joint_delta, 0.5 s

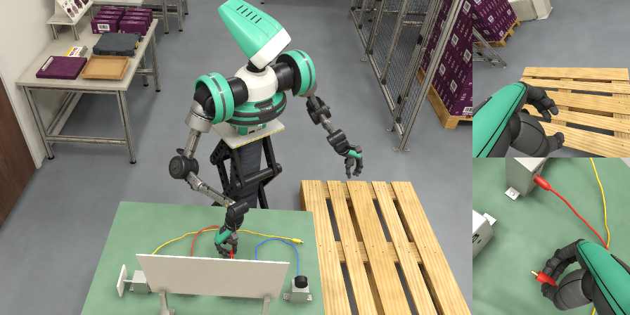R joints 6 32 -8 100 22 -107 136, 402 -348 50, 27 30 -91, -52 -75 -41, 8, tips 15 37 123, 24 61 125, 6 61 124, -10 43 56, -22 41 51. L joints 0 32 -17 126 -3 -114 118, 377 293 134, 29 -11 -95, 4 -99 12, 27, tips 15 -26 124, 23 -68 125, 6 -68 125, -10 -40 66, -22 -39 59. Torso joints 408. Base. Camera 1204 -875 1380, -63 42 -66, 53 85 3

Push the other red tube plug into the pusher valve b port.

R611494487355499529442492t503523490i498488496m499488495r500500500l501499500 L499500500501500500500499t500500500i500500500m500501500r500500500l501500500
